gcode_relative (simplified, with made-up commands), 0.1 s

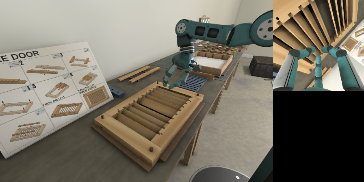R 427 -174 87, 50 22 -84, 86 -13 49, 21, tips 0 -19 152, 16 9 152, -16 10 152. Base. Camera 475 393 357, 15 -86 -48, -99 -16 -2

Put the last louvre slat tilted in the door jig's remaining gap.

G91 G1 X-12.1 Y-19.6 Z0.9 A-2.2 B1.4 C0.0 S21.3
